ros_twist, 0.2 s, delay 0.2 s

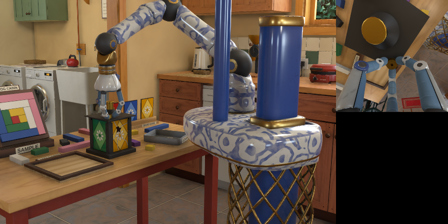R 214 443 162, 9 -4 -99, -94 -33 -8, 20, tips 0 -19 146, 17 8 146, -13 8 145. Base. Camera -1143 913 441, 87 -46 -19, -46 -89 0

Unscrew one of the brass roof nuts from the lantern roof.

twist: {linear: {x: -0.005, y: -0.005, z: 0.004}, angular: {x: -0.17, y: 0.08, z: 2.17}}
gripper: {position: 0.005}
thumb: {thumb_x: 0.000, thumb_y: 0.000, thumb_z: 0.000}
index: {index_x: 0.000, index_y: 0.000, index_z: 0.000}
middle: {middle_x: 0.000, middle_y: 0.000, middle_z: 0.000}
cmd_vel: {linear: {x: 0.000, y: 0.000}, angular: {z: 0.00}}
